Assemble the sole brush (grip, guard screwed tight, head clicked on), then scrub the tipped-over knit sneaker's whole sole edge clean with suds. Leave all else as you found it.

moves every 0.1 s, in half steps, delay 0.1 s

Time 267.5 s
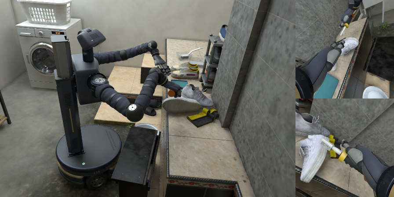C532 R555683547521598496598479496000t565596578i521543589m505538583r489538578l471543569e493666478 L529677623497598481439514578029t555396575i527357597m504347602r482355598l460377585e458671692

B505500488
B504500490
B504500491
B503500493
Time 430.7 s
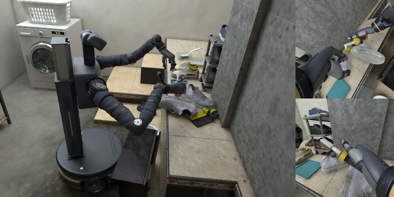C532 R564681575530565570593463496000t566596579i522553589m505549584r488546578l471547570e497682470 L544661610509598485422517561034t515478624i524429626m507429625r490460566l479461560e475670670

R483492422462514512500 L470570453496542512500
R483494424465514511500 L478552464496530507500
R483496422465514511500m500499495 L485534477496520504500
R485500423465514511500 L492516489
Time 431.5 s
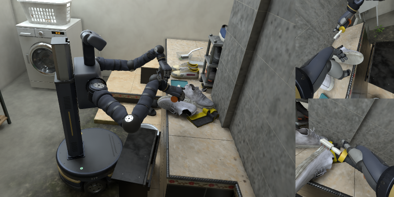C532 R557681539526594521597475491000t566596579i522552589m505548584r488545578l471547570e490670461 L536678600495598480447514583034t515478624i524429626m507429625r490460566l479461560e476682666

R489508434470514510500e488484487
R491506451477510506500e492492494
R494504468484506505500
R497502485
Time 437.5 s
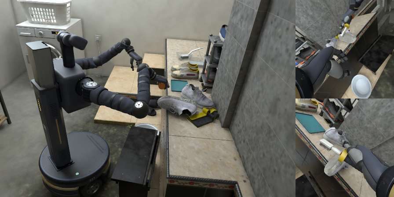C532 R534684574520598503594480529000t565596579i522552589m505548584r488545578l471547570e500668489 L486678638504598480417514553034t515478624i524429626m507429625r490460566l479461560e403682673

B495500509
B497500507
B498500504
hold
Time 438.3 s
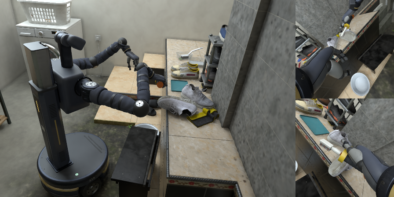C532 R531684579520598504592480533000t565596579i522552589m505548584r488545578l471547570e500668492 L480678640505598480415514550034t515478624i524429626m507429625r490460566l479461560e396682672

B493500514
B494500512
B497500507
hold
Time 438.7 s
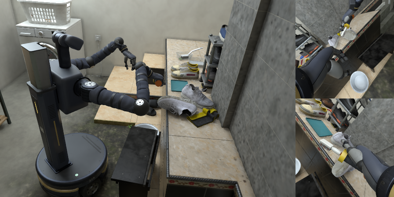C532 R528684583520598505591480536000t565596579i522552589m505548584r488545578l471547570e501667495 L475677642506598480413514547034t515478624i524429626m507429625r490460566l479461560e390682671

hold
B501500501
B502500502
B503500503
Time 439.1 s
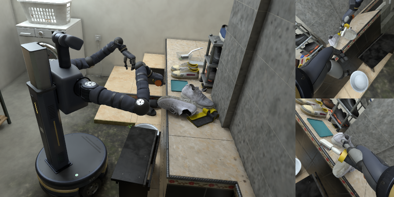C532 R528684584520598505591480537000t565596579i522552589m505548584r488545578l471547570e501668495 L474678643506598480412514546034t515478624i524429626m507429625r490460566l479461560e389682671

B504500504
B504500506
B505500506
B506500507
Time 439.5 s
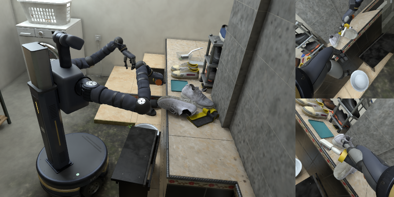C532 R529684587520598505590480538000t565596579i522552589m505548584r488545578l471547570e503668498 L474678645506598481412514545034t515478624i524429626m507429625r490460566l479461560e388682672

B506500508
B507500508
B508500509
B508500510
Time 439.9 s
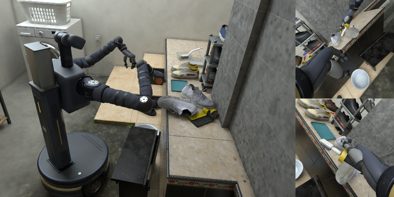C532 R530684592520598506589480540000t565596579i522552589m505548584r488545578l471547570e506668503 L474678649507598481411514543034t515478624i524429626m507429625r490460566l479461560e387682674

B508500510
B509500511
B509500511
Rm500499495 B509500512
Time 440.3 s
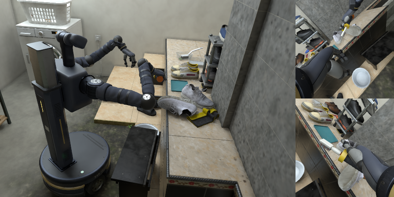C532 R531684600519598506588480543000t565596579i522552589m505548584r488545578l471547570e510668510 L473678655507598481410514540034t515478624i524429626m507429625r490460566l479461560e386682678

B510500512
B511500513
B511500513
B511500513
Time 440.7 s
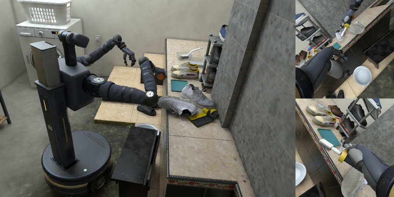C532 R532684609519598507587480546000t565596579i522552589m505548584r488545578l471547570e514667518 L472678662508598481408514537034t515478624i524429626m507429625r490460566l479461560e384682681

B511500513
B510500513
B510500514
Rl500499498 B511500514
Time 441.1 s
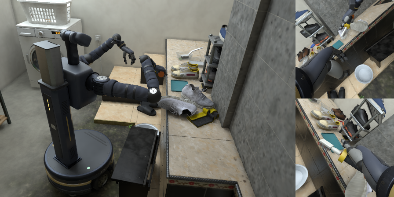C532 R533684619519598508585480549000t565596579i522552589m505548584r488545578l471547570e518668528 L471678670509598481407514533034t515478624i524429626m507429625r490460566l479461560e382682685

B511500513
Rr500499496 B511500513
Ri500498496 B510500513
B510500512
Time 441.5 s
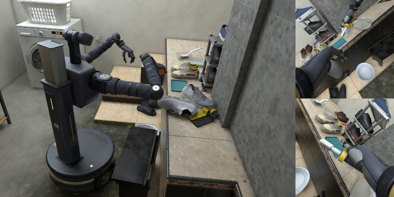C532 R533684629518598509583480553000t565596579i522552588m505548583r488545578l471547570e523668537 L469678677509598482405514529034t515478624i524429626m507429625r490460566l479461560e380682689

B510500512
Rm500499495 B510500512
B509500511
Ri500498496 B508500510
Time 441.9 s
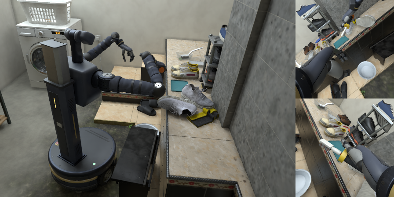C532 R533684638518598509581480556000t565596579i522551588m505548583r488545578l471547570e526668546 L468678684510598482404514526034t515478624i524429626m507429625r490460566l479461560e378682692

B508500510
B508500509
B507500509
B506500508
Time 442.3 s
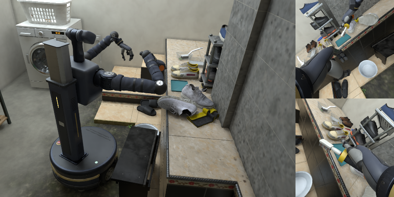C532 R533684646518598510579480558000t565596579i522551588m505548583r488545578l471546570e528667553 L466678689511598482404514523034t515478624i524429626m507429625r490460566l479461560e376682695

B506500507
B505500506
B504500506
B504500505
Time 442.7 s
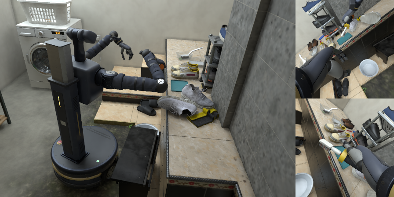C532 R533684651518598510578480560000t565596579i522551588m505547583r488545578l471546570e530667559 L465678693511598483403514521034t515478624i524429626m507429625r490460566l479461560e375682697

B503500503
B502500502
B502500502
hold
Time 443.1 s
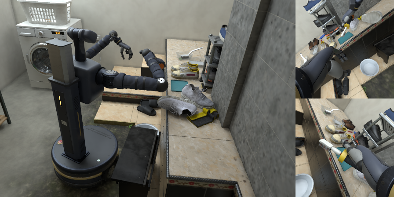C532 R532684654517598510577480561000t565596579i522551588m505547583r488545578l471546570e531668561 L464678695511598483403514520034t515478624i524429626m507429625r490460566l479461560e374682698

hold
B500500501
B501500502
B503500503
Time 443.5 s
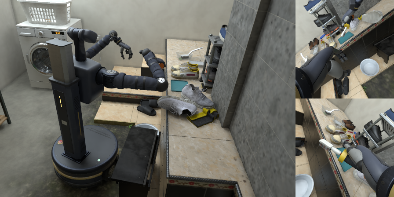C532 R532684655517598510577480561000t565596579i522551588m505547583r488545578l471546570e531668562 L464678696511598483403514519034t515478624i524429626m507429625r490460566l479461560e374682698

B503500503
B504500504
B504500506
B505500507
